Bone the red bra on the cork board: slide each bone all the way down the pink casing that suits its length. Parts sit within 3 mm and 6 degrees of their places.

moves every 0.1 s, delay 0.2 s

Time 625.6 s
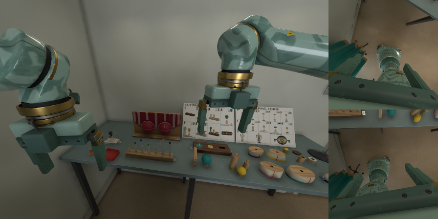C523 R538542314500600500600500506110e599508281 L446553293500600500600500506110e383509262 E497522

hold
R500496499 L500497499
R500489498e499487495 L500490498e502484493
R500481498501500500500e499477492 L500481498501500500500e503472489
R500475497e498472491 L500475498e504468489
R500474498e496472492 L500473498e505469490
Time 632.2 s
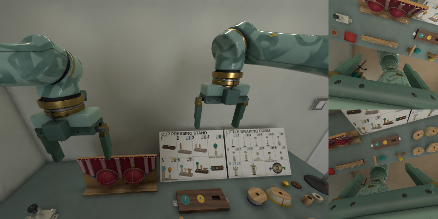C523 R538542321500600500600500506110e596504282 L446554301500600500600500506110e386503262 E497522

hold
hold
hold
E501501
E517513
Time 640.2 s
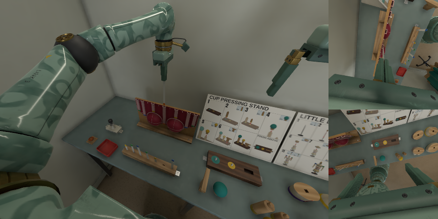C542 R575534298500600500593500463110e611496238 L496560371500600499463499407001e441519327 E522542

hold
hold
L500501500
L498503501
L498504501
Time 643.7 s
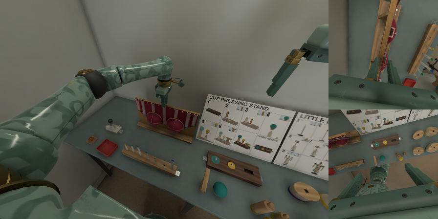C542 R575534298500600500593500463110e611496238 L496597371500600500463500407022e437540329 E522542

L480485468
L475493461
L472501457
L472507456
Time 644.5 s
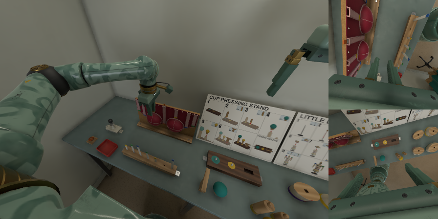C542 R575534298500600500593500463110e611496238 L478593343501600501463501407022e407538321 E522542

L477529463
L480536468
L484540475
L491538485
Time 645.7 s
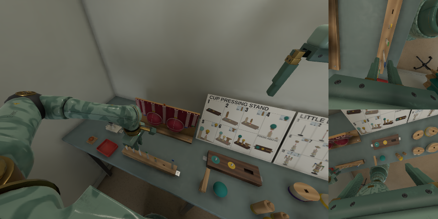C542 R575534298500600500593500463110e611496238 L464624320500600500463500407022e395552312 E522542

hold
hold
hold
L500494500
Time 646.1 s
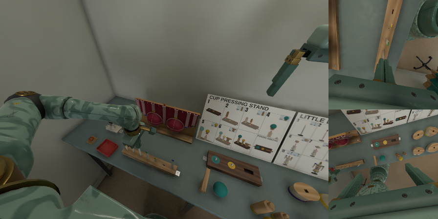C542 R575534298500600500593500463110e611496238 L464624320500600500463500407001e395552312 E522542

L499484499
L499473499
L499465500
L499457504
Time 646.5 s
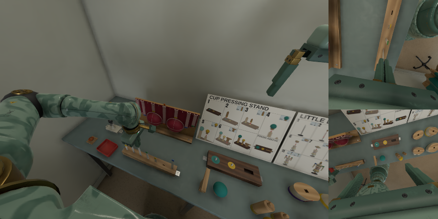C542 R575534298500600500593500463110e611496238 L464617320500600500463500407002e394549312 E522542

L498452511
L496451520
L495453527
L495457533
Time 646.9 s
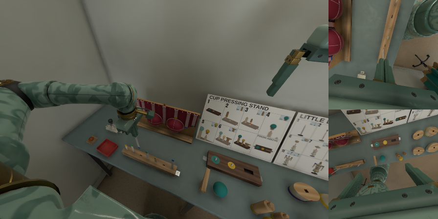C542 R575534298500600500593500463110e611496238 L463597325501600501463501407001e392540312 E522542

L495460538
L495463541
L496467543
L497471546
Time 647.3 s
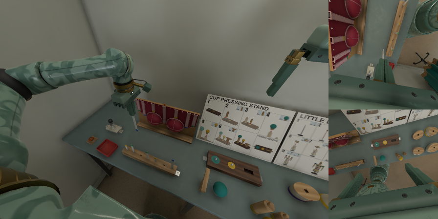C542 R575534298500600500593500463110e611496238 L461580341501600500462500407001e395533313 E522542

L497475548
L499479550
L502484552
L504491549502500501500
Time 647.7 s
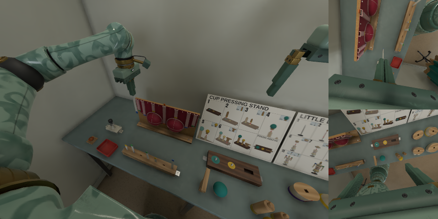C542 R575534298500600500593500463110e611496238 L459569362501600499462499407001e405529319 E522542

L506498543
L506502533
L506504522
L504504512
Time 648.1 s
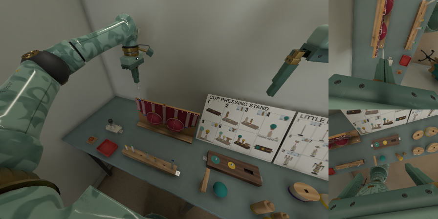C542 R575534298500600500593500463110e611496238 L461567380500600499462499407001e420528325 E522542

hold
L500501501
hold
hold
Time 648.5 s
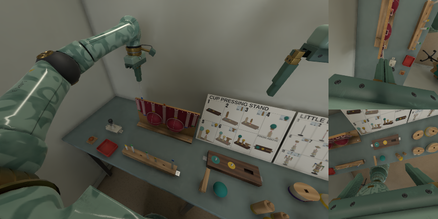C542 R575534298500600500593500463110e611496238 L462568384500600500462500407001e423528326 E522542

L500501500
L499502500
L499504500
L499505499
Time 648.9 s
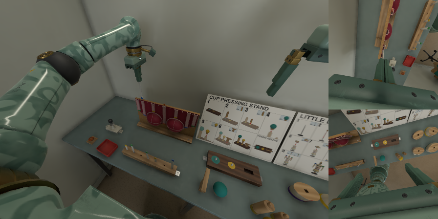C542 R575534298500600500593500463110e611496238 L462568384500600500462500407001e423529326 E522542

L500505499
L500505500
L500504500
hold
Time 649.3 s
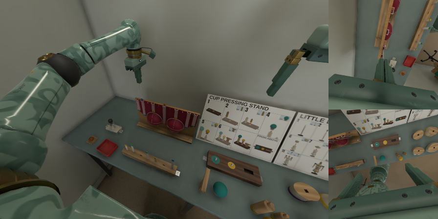C542 R575534298500600500593500463110e611496238 L462571384500600500462500407001e423530326 E522542

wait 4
L500499499
hold
hold
hold
L500510499
L500521499
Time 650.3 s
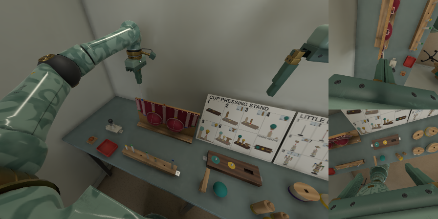C542 R575534298500600500593500463110e611496238 L462571384500600500462500407001e423530326 E522542

L500531500
L500538500
L500541500e496518499
L500539500
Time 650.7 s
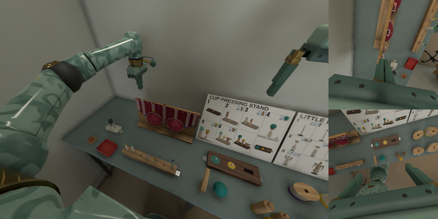C542 R575534298500600500593500463110e611496238 L462584384500600500463500407001e421537326 E522542

L500531500
L500521500
L500513499
L500508499
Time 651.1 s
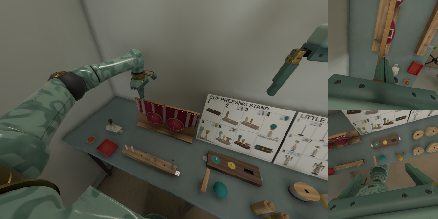C542 R575534298500600500593500463110e611496238 L462598384500600500463500407001e421543326 E522542

hold
hold
hold
L500500500500500499521
L500498500
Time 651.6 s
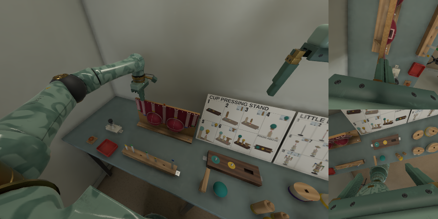C542 R575534298500600500593500463110e611496238 L462600384500600500463500407001e421544326 E522542

L500495500
L500490498
L502483494
L505477488
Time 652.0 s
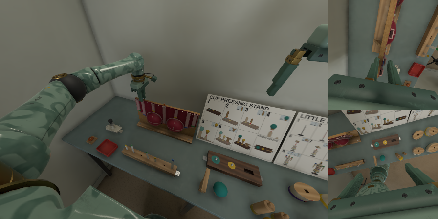C542 R575534298500600500593500463110e611496238 L462598384501600500463500407022e420544326 E522542

L513479476
L519485464
L523492456499500501500
L524497452
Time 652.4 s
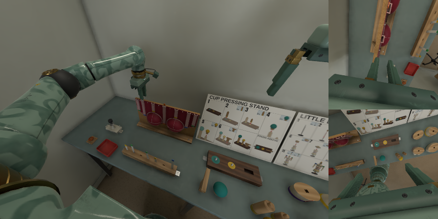C542 R575534298500600500593500463110e611496238 L468590374501600501462501407022e416539325 E522542

L525501451
L525503451
L526506451
L526509451
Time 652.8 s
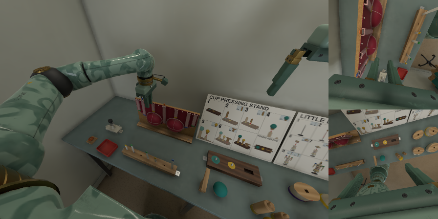C542 R575534298500600500593500463110e611496238 L479589354500600501463501407022e414538324 E522542

L525511451
L525513451
L525515453
L525517453
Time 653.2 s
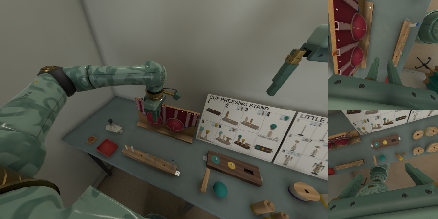C542 R575534298500600500593500463110e611496238 L490594333500600501463501407022e419538326 E522542

L524520454
L522524456
L520530460
L518534466
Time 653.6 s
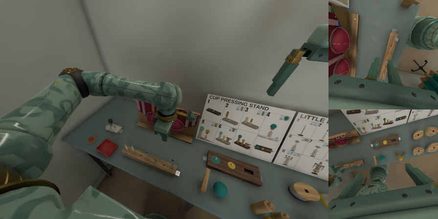C542 R575534298500600500593500463110e611496238 L501603313500600501463501407022e431542328 E522542

L512536478
L506535489
L502527496
L500518499
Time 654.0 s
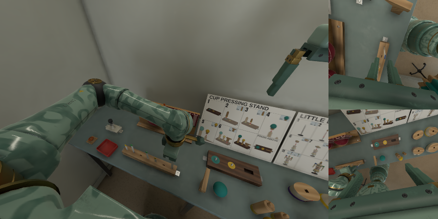C542 R575534298500600500593500463110e611496238 L507620303500600500463500407022e441552328 E522542

L500509500
hold
hold
hold
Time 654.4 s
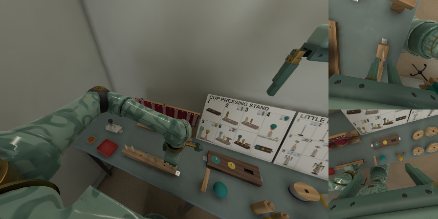C542 R575534298500600500593500463110e611496238 L507623303500600500463500407022e441556327 E522542

hold
L500499500500500500478
hold
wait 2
L499498499
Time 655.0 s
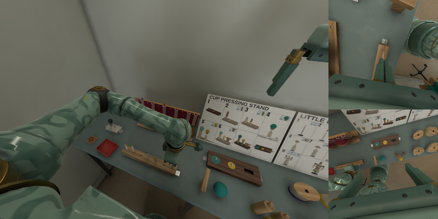C542 R575534298500600500593500463110e611496238 L507623303500600500463500407001e441556327 E522542

L499490499
L500480500
L500470500
L500462501
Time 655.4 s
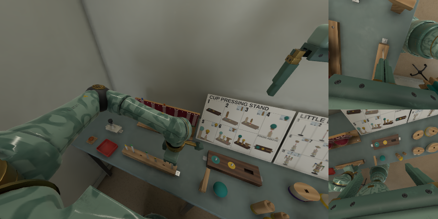C542 R575534298500600500593500463110e611496238 L507617303500600500463500407001e440553328 E522542

L502456505
L505452511
L508452517
L510455523
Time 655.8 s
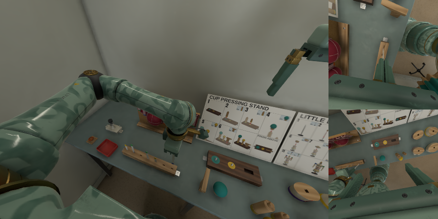C542 R575534298500600500593500463110e611496238 L508600306501600500463501407001e440539329 E522542

L513458528
L515461531e508482498
L516465534
L517468537
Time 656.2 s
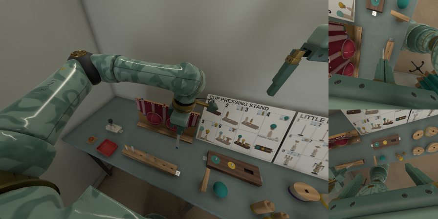C542 R575534298500600500593500463110e611496238 L513581318501600500462500407001e442527328 E522542

L518472539
L519476542
L519482544
L519487545
